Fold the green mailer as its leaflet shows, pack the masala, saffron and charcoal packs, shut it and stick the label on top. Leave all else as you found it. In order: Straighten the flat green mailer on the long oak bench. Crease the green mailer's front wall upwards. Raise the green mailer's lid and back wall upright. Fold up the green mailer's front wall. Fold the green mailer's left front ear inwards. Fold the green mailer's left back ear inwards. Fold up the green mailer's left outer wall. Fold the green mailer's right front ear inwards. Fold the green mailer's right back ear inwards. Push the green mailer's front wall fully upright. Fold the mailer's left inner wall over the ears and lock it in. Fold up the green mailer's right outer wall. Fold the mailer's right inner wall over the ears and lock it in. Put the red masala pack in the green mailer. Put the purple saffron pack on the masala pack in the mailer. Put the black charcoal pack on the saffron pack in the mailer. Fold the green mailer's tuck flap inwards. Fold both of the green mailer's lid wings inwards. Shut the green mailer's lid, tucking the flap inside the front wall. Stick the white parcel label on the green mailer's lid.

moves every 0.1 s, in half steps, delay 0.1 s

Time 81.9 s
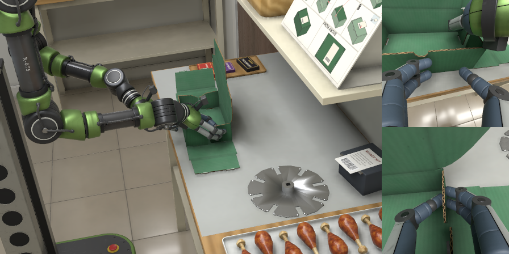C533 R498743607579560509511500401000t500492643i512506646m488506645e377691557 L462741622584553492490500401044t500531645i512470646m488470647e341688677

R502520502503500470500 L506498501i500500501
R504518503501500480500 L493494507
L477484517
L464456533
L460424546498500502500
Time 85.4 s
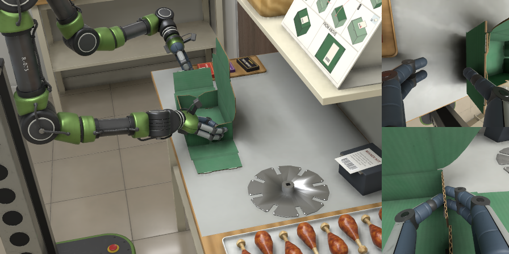C533 R499743608589545510512498401000t500492643i512506647m488506645e375691556 L477732691539582457498454411059t500539645i512462647m488462646e384687681

L514476403485508477500
L514486405483508477500
L513496409485508477500
R494522499505500497500 L512502415490506476500t500501500
R492524501504498499500 L511512423498502477500
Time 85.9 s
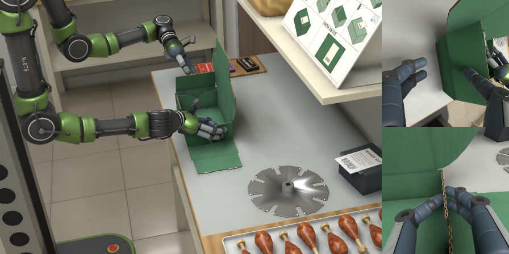C533 R499743608589545510512498401000t500492643i512506647m488506645e375691556 L480728672548571448487448416059t500538645i512462647m488462647e379689676

R491526503504496501500 L507522432507496481500
R491524503506498501500 L501532443519488485500
R491524503 L495542455528482490500t500502500
L493538466529480495500
hold
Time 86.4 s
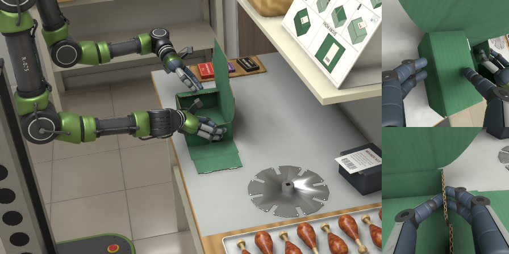C533 R499744608587549511513499401000t500492643i512506647m488506645e376691557 L481732659559567455484456412059t500539645i512462647m488462647e371690670

L499512494
hold
hold
hold
L498506498509496497500t500496500i500504499m500504500
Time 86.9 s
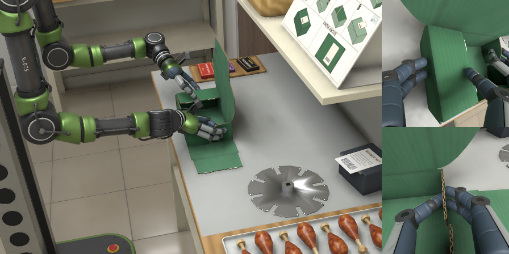C533 R499743608587548512513500401000t500492643i512506647m488506645e376691557 L480735657562570464488463408061t500541645i512462647m488462647e366691668

L497510495517494495500t500488500i500512500m500512500
L495512495522490491500i500512500m500512500
L495514495524488492500t500488500i500508500m500504500
L493520493527482496500t500488500i500498500m500498500
L491528492530476503500t500495499i500506499m500505499
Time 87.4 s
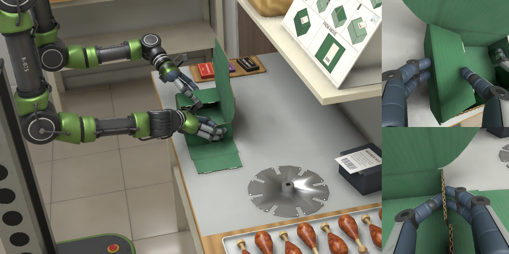C533 R499743608587548512513500401000t500492643i512506647m488506645e376691557 L480737657567570475492474404046t500532646i512469647m488468647e361691667

L490530496532472505500t500487495i500516496m500516496
L492528499532474505500t500490496i500518496m500515497
L492526501526478504500t500488496i500518495m500514497
L492524501518484503500t500489497i500516496m500512497
L494522501510490502500t500489497i500515496m500512497
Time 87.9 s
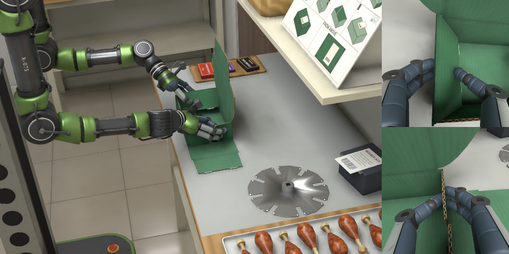C533 R499743608587548512513500401000t500492643i512506647m488506645e376691557 L478742657567574505511497401025t500520643i512477645m488477645e353690667

L496520501t500490497i500515496m500512497
L495518503t500491498i500515496m500512498
L495516503t500490497i500515496m500512497
L495516505t500488496i500515496m500512497
L497514506t500486495i500515496m500512497
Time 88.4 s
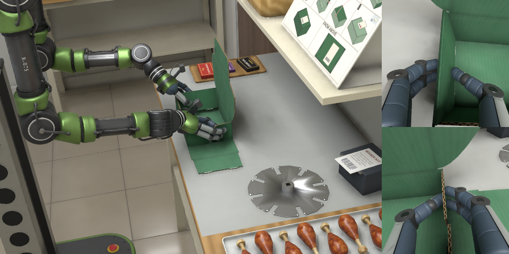C533 R499743608587548512513500401000t500492643i512506647m488506645e376691557 L478743659567573510514500401017t500517643i512483645m488483645e353690667

L497514506t500485494i500515495
L497514506t500483494m500512497
hold
Lt500481493i500515495m500512496
Lt500480491i500515494m500512495
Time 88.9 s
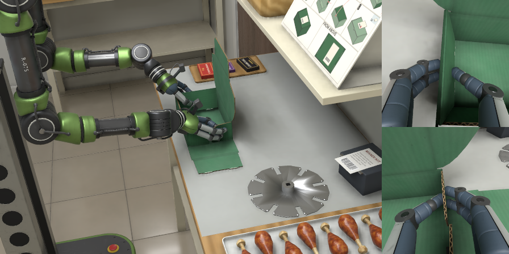C533 R499743608587548512513500401000t500492643i512506647m488506645e376691557 L477743659567573509514500401015t500517643i512485645m488485645e353690667

hold
hold
Lt500479490i500516493m500513495
hold
R493518503500498500500t500513494i500488494m500489496 Lt500478489i500517493m500514494
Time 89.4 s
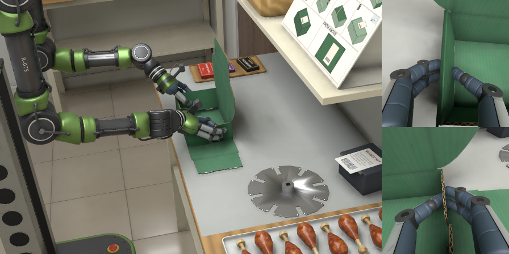C533 R499743608587548512513500401000t500492643i512506647m488506645e376691557 L477744659567573509514500401014t500517643i512486645m488486644e353690667

R493510505498496510500t500499500i500499500m500499500
R495506503498496514500t500499500i500501500m500501500
Rt500498500i500502500m500503500
R490490500498500512500t500497499i500503499m500504499
R472474497497500520500t500491500i500511499m500509500
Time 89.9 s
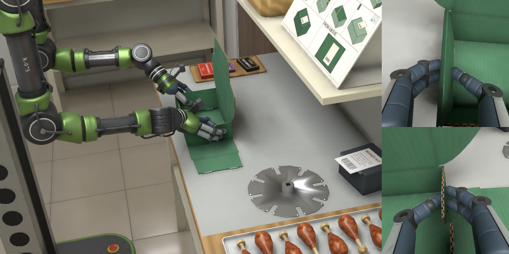C533 R498744609583554513515500401002t500489644i512509648m488508645e376691557 L478744659567574510514500401012t500516643i512486644m488487644e352690667

R454452495495500532500t500482501i500521498m500517501
R442434493494500538500t500475502i500525500m500524502
R450430498502500537500t500473502i500526500m500527501
R467440513516498529500t500483501
R485450530531498521500
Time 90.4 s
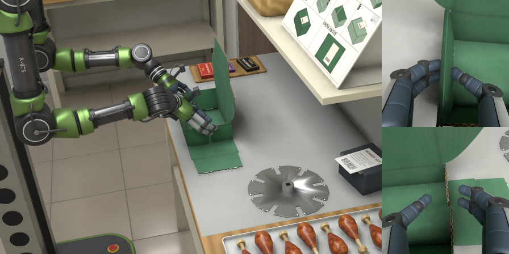C533 R489733608569571513516503401059t500460646i512537647m488535647e372690555 L478744659567573510514500401012t500516643i512486644m488487644e352690667

R497456540538496516500
R499458544542496517500
R501460545542494515500
R501460545542494515500
R501460545542496515500
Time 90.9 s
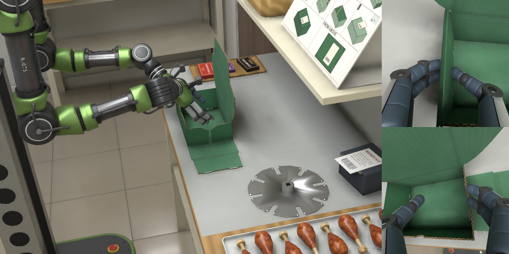C533 R488724617559573535516532407069t500456646i512543647m488542646e375691557 L478744659567574510514500401012t500516643i512486644m488487644e352690667

R499460544542496515500
R499460544542496515500
R501462545542494515500
R500462547542494517500
R501466559540496515500
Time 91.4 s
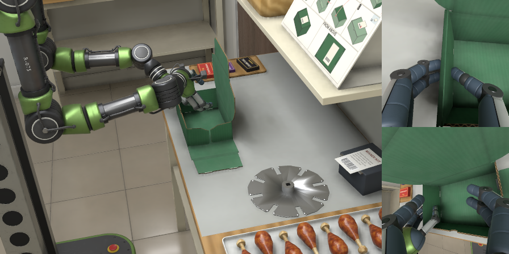C533 R487716626550566556514558420069t500456646i512543647m488542646e379691558 L478744659567574510514500401012t500516643i512486644m488487644e352690667

R504470578538496514500
R506482598529498511500
R508494615517498507500
R508508625
R510518627
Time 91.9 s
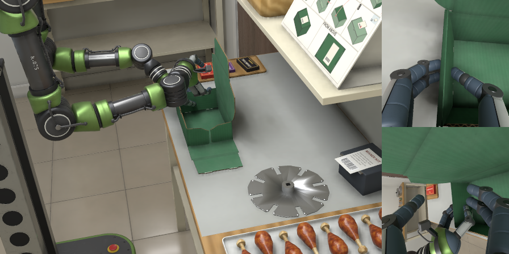C533 R489711646542555572509577437069t500456646i512543647m488542646e388690562 L478744659567574510514500401012t500516642i512486644m488487644e352690667

R511534619
R511552607
R507560580
R502552547
R499538518
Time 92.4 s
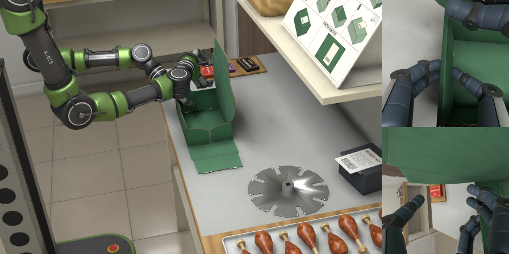C533 R491720669542554573509577437069t500456646i512543647m488542646e399688571 L478744660567574510514500401012t500516642i512487644m488487644e352690667

R497528504
R498524498
R499526496m500505501
R499528496m500509501
R499530494m500514501 Lt500481491
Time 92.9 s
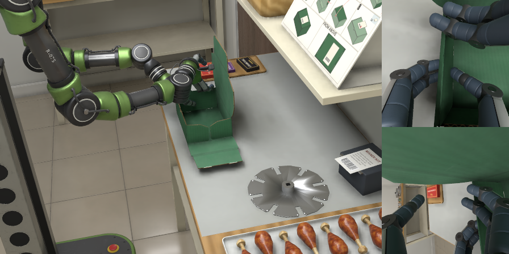C533 R491724670542554572510577437064t500456646i512543647m488533646e400688571 L477744660567573510514500401011t500515642i512486644m488487644e352690667

R499534494m500519501
R499536494m500523502
R499538494i500507501m500528502
R499540494i500509501m500534502 Lt500482492i500518493m500514495
R499540496i500512501m500539501
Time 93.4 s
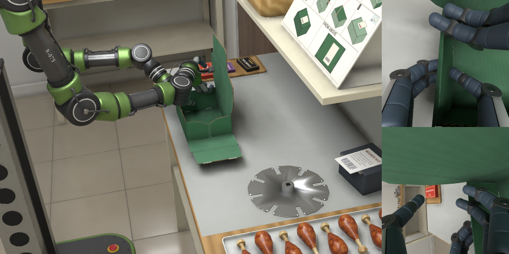C533 R491726669543554572510577437056t500456646i512535646m488523644e400688571 L477744660567573510514500401010t500513642i512485644m488487644e353690667

Ri500514501m500544500
Ri500516501m500548499
Ri500517501m500552498 Li500519492m500514494
Ri500519500m500556496
R501540496i500520500m500558494
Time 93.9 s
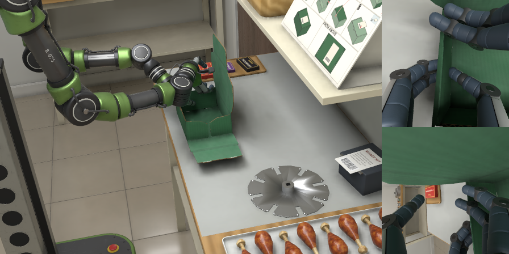C533 R491726669543554572510577437056t500456646i512536646m488524645e400688571 L477744660567573510514500401009t500512642i512486645m488487644e353690667

Ri500521499m500560492 Lt500482492i500521492m500517494
Ri500520500m500560491 Li500521491
Ri500519500 Li500521491m500517493
hold
R498544500 Lt500483491i500519492m500516493
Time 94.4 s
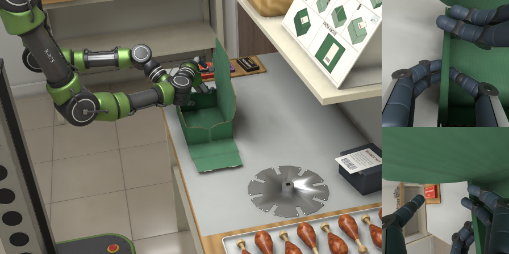C533 R491725668543555572510576436065t500456646i512544646m488534646e400688571 L477744660567573510514501401004t500510642i512489644m488489644e353690667

L499508496
R498544498 L499510496
R499544496i500514500 L499514496
R499544494m500552490 L499516496
R499544494 L497518495
R499544494i500513500 L497520495
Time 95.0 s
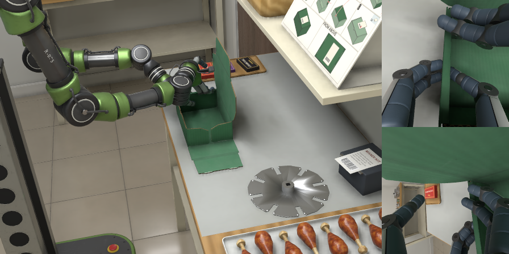C533 R491725668543555572510576436066t500456646i512544646m488534646e400688571 L477745660567573510514501401004t500510642i512489644m488489644e353690667

hold
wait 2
Ri500512500 L506504501500500500500
hold
hold
Ri500512500
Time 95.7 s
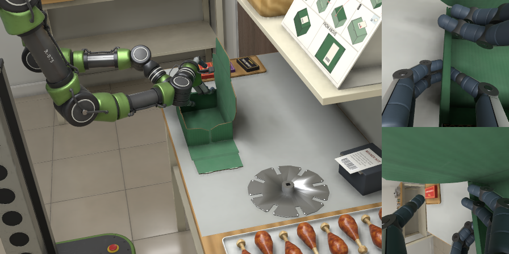C533 R491725667543554572510576436066t500456646i512544646m488534645e400688571 L477745660568572511514501401003t500510642i512489644m488489644e352690667

L506504501
hold
R499544494i500511501
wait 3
Ri500511500
hold
Rt500503500i500503501m500525501 Lt500486493i500515494m500512495
Rt500512500i500490500m500504502 Lt500495498i500506498m500505499
Ri500489500m500499502 Lt500501500i500499500m500499500
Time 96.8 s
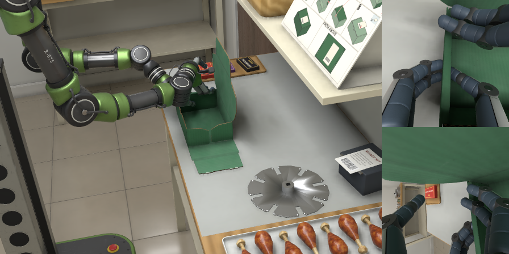C533 R491726667543554572510576436061t500458646i512540647m488530645e400688571 L477745660568573510514501401004t500510642i512489644m488489644e352690667

Rt500511500m500502502 Lt500502500i500498500m500498500
Rt500507499i500495500m500503502 Lt500504500i500499499m500498499
Rt500515495i500488497m500502501 Lt500505500i500499499m500497499
Rt500501500i500497500m500519505 Lt500515502i500490500m500488501
Rm500524506 Lt500527503i500478501m500475502
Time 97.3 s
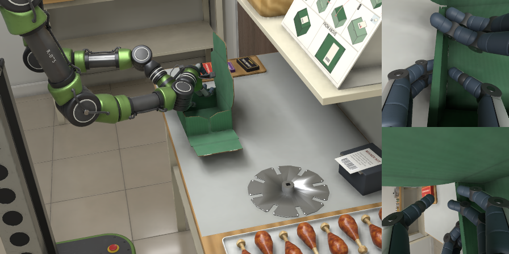C533 R492730667542555572509577436024t500476643i512525645m488510641e400688571 L478745660568573510515500401014t500515642i512482645m488484644e352690667

Rm500528507 Lt500538501i500468500m500470502
Rm500531507 L498500500t500536498i500478500m500479501
Rm500533506 Lt500527496i500489500
Ri500501500m500536505 Lt500515497
Rm500538504 Lt500506499i500500501
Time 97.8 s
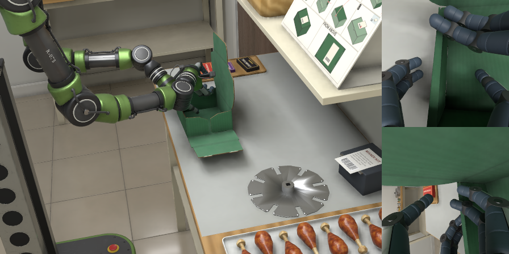C533 R491729667542554573509577437033t500471646i512528647m488515643e400688571 L478745660568573510514500401091t500563642i512453646m488455646e353690667

Rm500540504 Lt500499501
Rm500541503 Lt500494502
R498520498m500543503 Lt500491502
R498518500i500498500m500545502 Lt500490502
R496500513m500547502 Lt500490502
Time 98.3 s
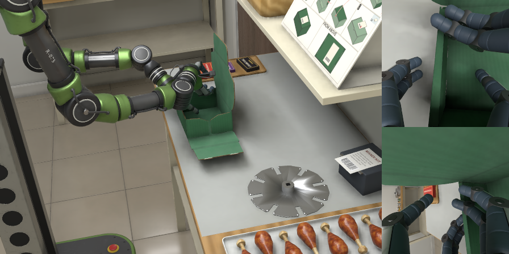C533 R491728667542554573509577437036t500471646i512530647m488518644e400688571 L478745660568573510515500401086t500557644i512454647m488455646e353690667

R494476527500498500500i500496500m500548501 Lt500491502
R491452529i500497500m500547499 L501508496499500506500t500493501
R489434518i500499500 L501516492500500512500t500495500
R486430500i500501500m500524497 L504514490499498516500
R487432480m500502500 L504506490501496516500t500500499
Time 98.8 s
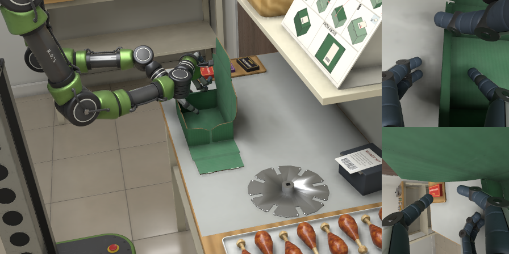C533 R490718671541555573510577437058t500471646i512527647m488564646e398688571 L478747659563577510515501401075t500546646i512454647m488455646e354691667

R491452442m500473502 L504500490501496516500t500501500
R497476406m500466501 L506498489502498514500
R501492383m500472500 L510498491502498514500
R503498373m500485499 L511500492502498514500
R503504373494498499500m500493499 L511500492502496514500
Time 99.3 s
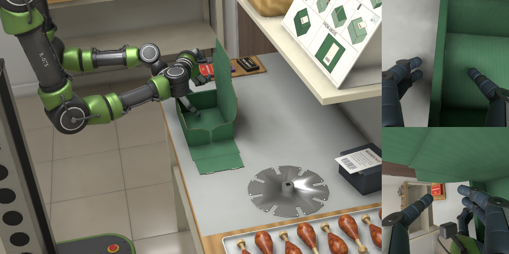C533 R490712656542554573510577437042t500471646i512528647m488533647e393690565 L479747658555583512517504401076t500547646i512454647m488455646e359691667

R503508373488494500500 L510500491502496514500
R500514374478490500500 L507498493502496514500
R500518374469486501500 L509498493502498514500
R500522376465486502500 L509498493502498514500
R500524374463484502500 L509500493502498514500
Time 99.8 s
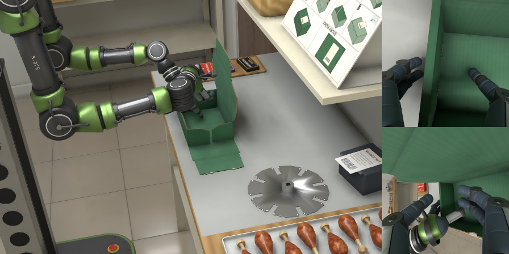C533 R490715626537565567515567427040t500471646i512528647m488528646e387691560 L482747656545588515518507402076t500547646i512454647m488455646e367691667

R500522374463484502500 L505508495500498510500
R500524374463484502500 L503516496
R504526377466484509500 L498520498
R508530378473486516500 L498522500t500501500
R515536385484486526500 L498524502
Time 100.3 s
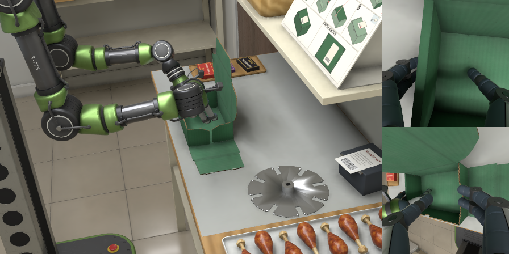C533 R490721599527580553522549415040t500471646i512528647m488528646e393690558 L483748655542590514519507402074t500545645i512454647m488455646e370690667

R522542392492488535500
R527544399499490540500 Lt500503501
R526542405503492541500
R519528432503494531500 Lt500504501
hold
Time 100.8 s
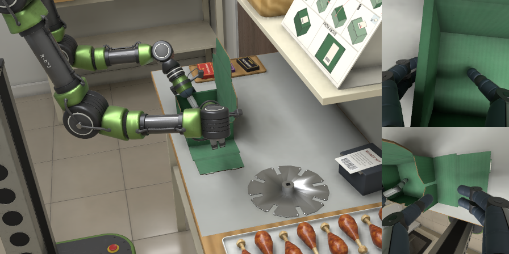C533 R494730579501584554515553416040t500471646i512528647m488528646e412685552 L483749655542590512519505402073t500545645i512454647m488455646e370690667

Lt500505502
R500500500
Lt500506502
Lt500506501
Lt500507501
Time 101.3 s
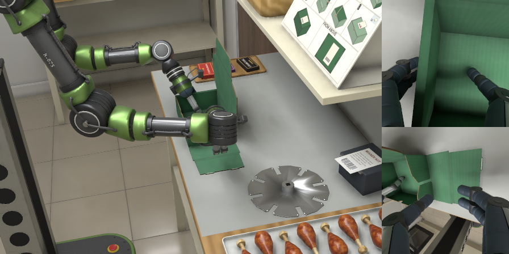C533 R494730577499585553514553416040t500471646i512528647m488528646e414684551 L483749655542590512519504402074t500545646i512454647m488455646e370690667

hold
R500500500 Lt500507500
R498498498
Lt500508500
hold
R502500500
hold
Lt500508501
R504516490499498504500
R509550469498496512500 Lt500509500
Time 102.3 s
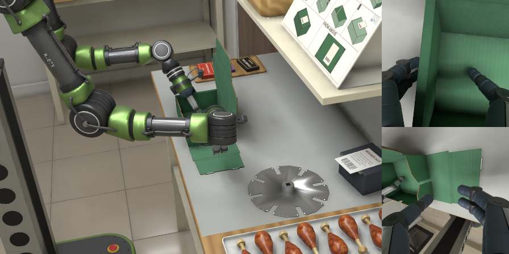C533 R494730577499585553514553416040t500471646i512528647m488528646e414684551 L483749655542590512519504402075t500546645i512454647m488455646e370690667

R513576458502494514500
R510584463508494513500
R506574477513496508500
R501554492
R498532502
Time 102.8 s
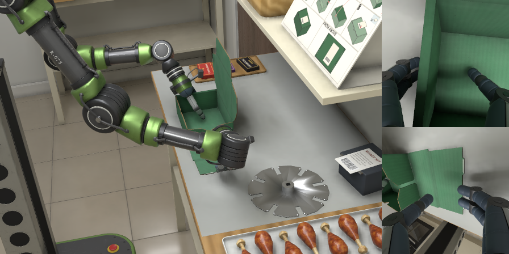C533 R496743571490582556513557419040t500471646i512528647m488528646e426678546 L483749655542590512519505402075t500546645i512454647m488455646e370690667

R496516510 Lt500510501
R495508515
R497506518
R497504516 Lt500510500
R498504514i500502501m500501501
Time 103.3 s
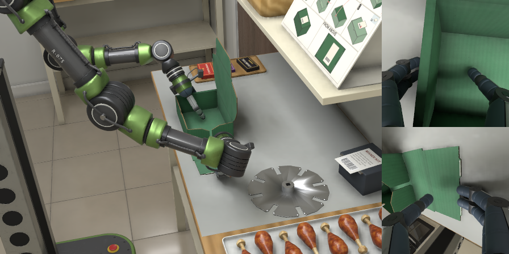C533 R496747572490581557513558420039t500471646i512527646m488528646e427677546 L483749655542590512519505402075t500546646i512454647m488455646e370690667

R498498514
R498490512 Lt500511500
R496484512
R498476512i500498500m500497500 Lt500512500
R498472512i500496500m500495500
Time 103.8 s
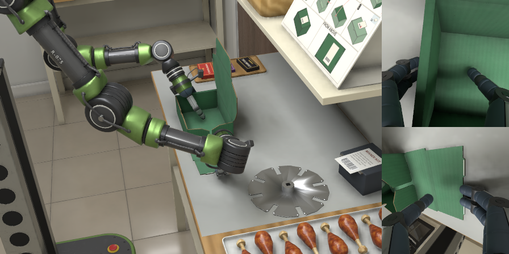C533 R496745573490582557513558419045t500471646i512533647m488533648e425679547 L483749655542590512519505402075t500546646i512454647m488455646e370690667

R498470514500500500500i500494499m500493499
R497470516496500499500i500492499m500492499
R496470522494500499500i500491498m500490498
R496472526492500499500i500491498m500490498 Lt500513499
R495476530494500499500i500490498m500489498
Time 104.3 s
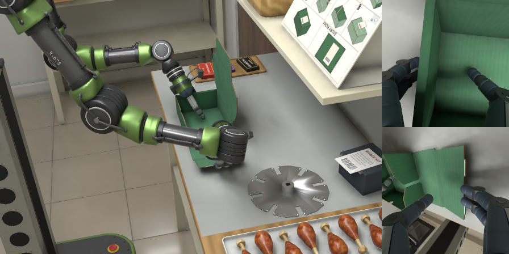C533 R495739574490583555513556418045t500471646i512533647m488533647e422681549 L483749655542590512519505402075t500546646i512454647m488455646e370690667

R495480532496500499500i500490498m500489498
R494482536496500499500
R494486536i500491499m500490499
R494490536498500500500 Lt500513500
R497498518498500500500i500496500
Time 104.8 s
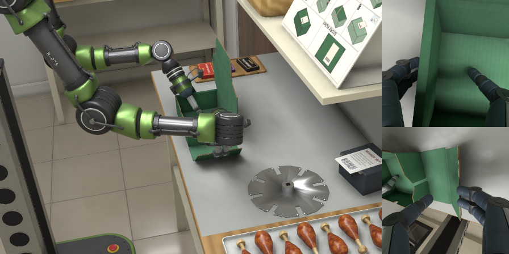C533 R495733579492586550513550415036t500471646i512524645m488524645e418683552 L483749655542590513519505402075t500547645i512454647m488455646e370690667

R503510482496500499500i500500501m500498501
R508524453i500503502m500501502
R510542441496500499500i500504502m500503502
R508544449i500505501m500505501
R505530468i500505500m500505500
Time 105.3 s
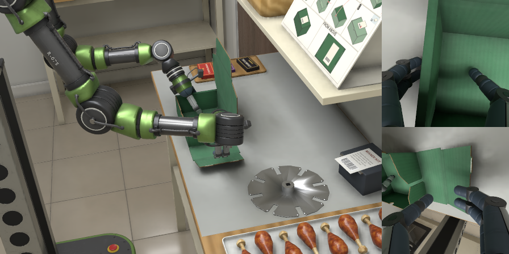C533 R495736575492588547513548413035t500471646i512523646m488522646e419682550 L483749656542590512519504402077t500548645i512454647m488455646e370691667

Rm500505500
Rm500503500 Lt500511500
hold
Lt500510500
hold
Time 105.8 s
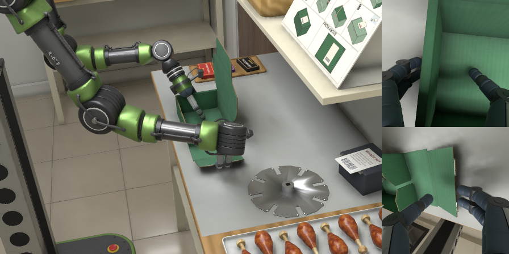C533 R496740571492588547514547413040t500471646i512528646m488528647e421681549 L483749656542590512519504402077t500548645i512454647m488455646e370690667

hold
R500502498
Lt500509500
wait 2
R502518502498498500500t500492500i500508500m500508500
R503536509496498499500t500484500i500516500m500516500
R500538522t500484500i500516500m500516500 Lt500509500
R496526536
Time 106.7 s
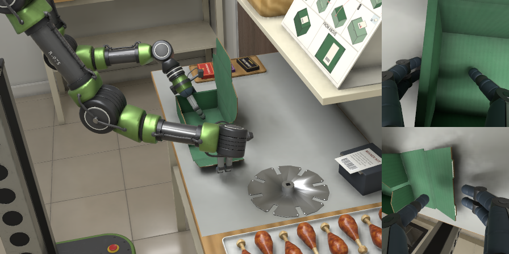C533 R496744572492589545514546412065t500458646i512540647m488540647e422681549 L483749656542590512519505402077t500548646i512454647m488455646e370690667

R491512553
R487502565 Lt500509500
R486502573502500500500m500502500 Lt500508500
R486502575i500501500
R488498571504500499500i500501500
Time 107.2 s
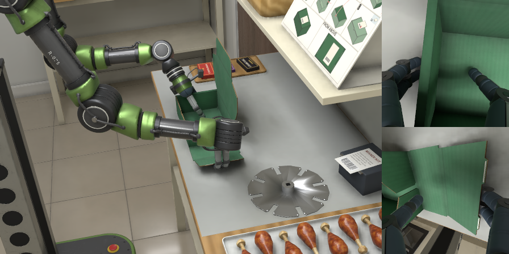C533 R494745584492589545514545412074t500454646i512545646m488545646e419682553 L483749656542590512519504402076t500548645i512454647m488455646e370690667

R487494567505500497500
R488486559505500495500
R487478555504500490500i500500501
R485470556504500488500t500501500i500498501m500498500
R482464560505500485500t500506500i500490501m500491501
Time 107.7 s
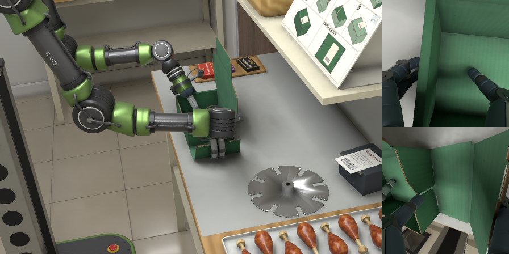C533 R492742595496589546516546413084t500454646i512555646m488555646e414685557 L483749655542590512519505402075t500546645i512454647m488455646e370690667

R482464560507500483500t500514499i500478501m500479501
R483468556507498479500t500524496i500468500m500469500 Lt500511500
R482470558509498479500t500526494i500464499m500465499
R483476556509498479500t500486501i500495501m500496501 Lm500501501
R487478540509500485500m500510501 Lt500497501i500502500m500503501
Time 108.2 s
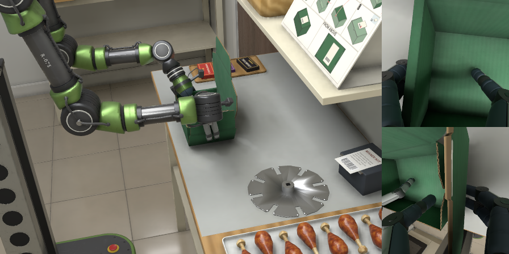C533 R489735607508587548523545414036t500479642i512533646m488532645e404688560 L483749656542590512519504402083t500553645i512454647m488453646e370690667

Ri500514501m500515502 Lt500489501i500504500m500506501
R500498486i500508499m500510500 Lm500505500
R508504453500500498500i500504499m500506500
R513496419496500497500m500501500
R516476399495502495500i500499500m500498500
